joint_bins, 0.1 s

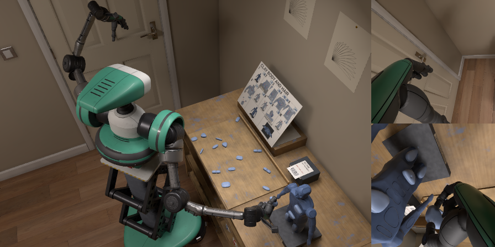R joints -39 16 92 91 87 -82 115, 54 -709 223, 97 -23 -8, -8 2 -100, 17, tips 17 25 107, 17 68 107, 7 45 63, -10 43 56, -22 42 51. L joints 107 57 -46 96 79 -115 32, 431 306 629, 0 0 -100, -100 0 0, 96, tips 15 12 123, 21 -106 124, 4 -106 125, -13 -107 122, -28 -104 102. Torso joints 330. Base. Camera -758 -822 1633, 56 37 -74, 47 -88 -9

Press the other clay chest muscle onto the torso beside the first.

130 126 127 132 125 139 137 6 128 128 128 128 128 128 128 128 128 128 128 128 128 128 128 127 129 128 129 128 129 128 255 128 128 128 128 128 128 128 128 128 128 128 128 128 128 128 129 128 128 128
